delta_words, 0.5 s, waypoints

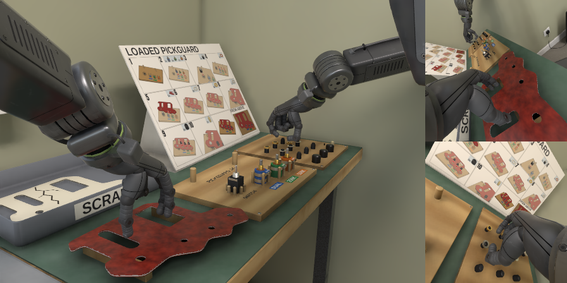R 171 238 890, -5 100 5, -67 -7 73, 14, tips 14 20 90, 14 58 91, 5 36 62, -8 34 55, -18 33 50. L -89 243 483, 0 100 0, -53 0 -85, 60, tips 12 -3 104, 20 -76 106, 5 -76 105, -8 -34 55, -18 -33 50. Base. Camera 273, 0 26 96, 100 -1 0

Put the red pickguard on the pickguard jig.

R right 0 close 1t500500500i500500500m500500500r500500500l499500500 L down 19 away 1 close 4t500497500i500501500m500502500r500500500l500500500 B500500500
